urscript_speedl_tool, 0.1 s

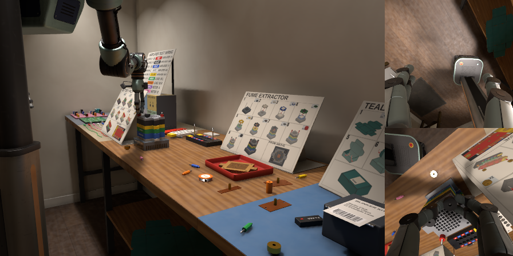R -256 173 1425, 0 100 0, 1 0 100, 18, tips 0 -17 145, 12 18 146, -12 17 146. L -759 129 1278, 0 100 0, 99 0 -14, 126, tips 0 75 145, 12 -74 147, -12 -74 147. Base. Camera 350, 0 18 98, 100 0 0

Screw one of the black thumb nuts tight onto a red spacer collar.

speedl(in_tool([0.004, -0.004, -0.001, 0.01, 0.00, 2.16]), a=5) # right
rq_move(249) # right
set_thumb([0.000, 0.000, 0.000]) # right
set_index([0.000, 0.000, 0.000]) # right
set_middle([0.000, 0.000, 0.000]) # right
speedl(in_tool([0.000, 0.000, 0.000, 0.00, 0.00, 0.00]), a=5) # left
rq_move(0) # left
set_thumb([0.000, 0.000, 0.000]) # left
set_index([0.000, 0.000, 0.000]) # left
set_middle([0.000, 0.000, 0.000]) # left
set_base([0.000, 0.000, 0.00])
